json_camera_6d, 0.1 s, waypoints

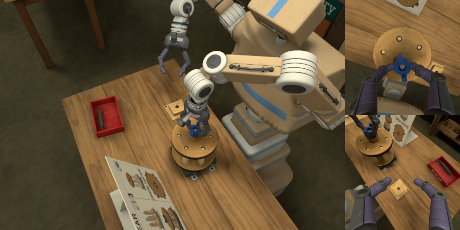R -1 -167 1105, -15 95 27, -97 -20 17, 50, tips 0 -33 146, 0 33 146. L 79 51 996, 2 58 81, -78 -50 38, 32, tips 0 24 145, 0 -24 146. Base. Camera 1044, -2 -58 -81
{"right": {"position": [-0.001, -0.167, 1.105], "rotation": [-0.215, 0.231, -0.949, -0.965, -0.200, 0.170], "gripper": 0.050, "thumb": [0.000, -0.033, 0.146], "index": [0.000, 0.033, 0.146]}, "left": {"position": [0.079, 0.051, 0.996], "rotation": [-0.628, 0.641, -0.441, -0.778, -0.501, 0.379], "gripper": 0.032, "thumb": [0.000, 0.024, 0.145], "index": [0.000, -0.024, 0.146]}, "base": [0.000, 0.000, 0.000]}

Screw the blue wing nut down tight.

{"right": {"position": [0.000, -0.167, 1.104], "rotation": [-0.214, 0.233, -0.949, -0.965, -0.201, 0.168], "gripper": 0.050, "thumb": [0.000, -0.033, 0.146], "index": [0.000, 0.033, 0.146]}, "left": {"position": [0.079, 0.050, 0.995], "rotation": [-0.898, 0.370, -0.239, -0.440, -0.724, 0.532], "gripper": 0.018, "thumb": [0.000, 0.006, 0.139], "index": [0.000, 0.004, 0.135]}, "base": [0.000, 0.000, 0.000]}
